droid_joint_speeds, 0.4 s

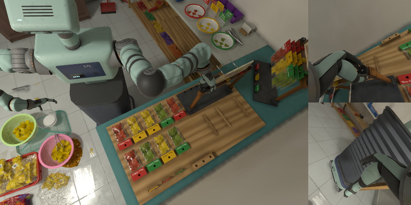R joints -21 96 -44 121 -80 41 41, 63 -380 741, 1 0 -100, -50 87 -1, 81, tips 13 -10 103, 18 89 104, 3 90 105. L joints 122 32 103 126 -48 -88 -71, 255 578 1082, 0 0 -100, -72 -70 0, 25, tips 13 -21 105, 18 -58 106, 3 -57 105. Torso joints 250. Base. Camera 580 240 1749, -39 10 -91, 16 99 4

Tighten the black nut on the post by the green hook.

[0.01, 0.00, 0.00, -0.01, 0.00, 0.01, -0.01, 0.00, 0.000, 0.000, 0.000, 0.000, 0.000, 0.000, 0.000, 0.000, 0.000, 0.15, 0.65, 0.10, -0.76, -0.26, -1.08, -0.98, 0.91, 0.001, -0.034, -0.010, -0.002, 0.020, -0.007, 0.000, 0.012, -0.006, 0.000, 0.000, 0.000, 0.000]
